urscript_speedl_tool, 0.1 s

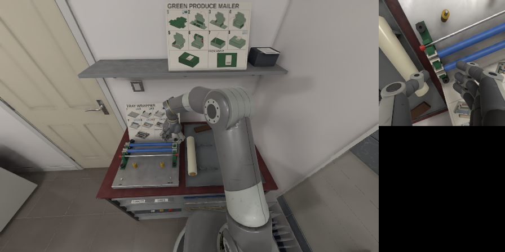R -111 663 559, -7 100 3, -91 -8 40, 61, tips 0 -43 176, 30 41 178, 0 41 178, -30 41 178. Base. Camera 816, 0 69 72, 100 0 0

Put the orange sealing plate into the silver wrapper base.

speedl(in_tool([-0.196, -0.124, -0.008, 0.02, -0.07, 0.51]), a=5)
rq_move(153)
set_thumb([0.000, 0.000, 0.000])
set_index([0.000, 0.000, 0.000])
set_middle([0.000, 0.000, 0.000])
set_ring([0.000, 0.000, 0.000])
set_base([0.000, 0.000, 0.00])
